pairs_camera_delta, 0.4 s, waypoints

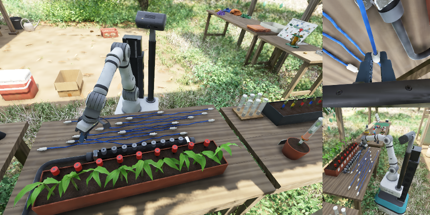R -375 150 795, -45 79 42, -20 37 -91, 12. Base. Camera 726, 6 -77 -64

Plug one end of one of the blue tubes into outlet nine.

position x=+33 y=-12 z=-10 rotation rx=-12.5 ry=+22.6 rz=-5.3 grip=-12 | base forward=+0 left=+0 turn_left=+0.0
